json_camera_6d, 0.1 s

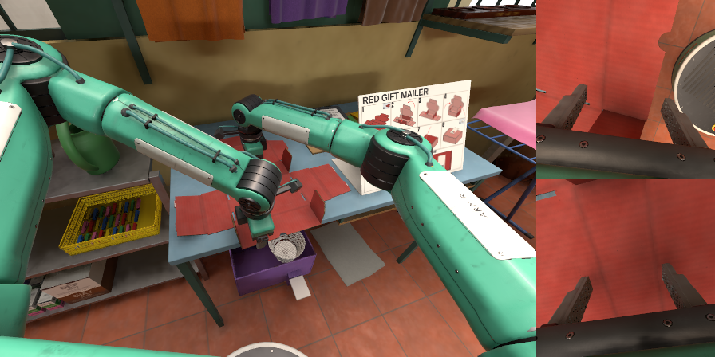R -52 -35 725, 0 72 69, -30 -66 69, 85. L -33 122 548, -7 53 84, 29 82 -49, 90. Base. Head 4 44. Camera 515, 0 -72 -70
{"right": {"position": [-0.052, -0.035, 0.725], "rotation": [-0.955, 0.208, -0.211, -0.296, -0.661, 0.689], "gripper": 0.085}, "left": {"position": [-0.033, 0.122, 0.548], "rotation": [0.953, -0.212, 0.216, 0.294, 0.821, -0.490], "gripper": 0.090}, "base": [0.000, 0.000, 0.000], "head": [0.072, 0.768]}

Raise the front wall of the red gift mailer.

{"right": {"position": [-0.034, -0.038, 0.740], "rotation": [-0.947, 0.219, -0.234, -0.321, -0.657, 0.683], "gripper": 0.085}, "left": {"position": [-0.010, 0.119, 0.564], "rotation": [0.945, -0.224, 0.239, 0.316, 0.817, -0.483], "gripper": 0.090}, "base": [0.000, 0.000, 0.000], "head": [0.073, 0.768]}
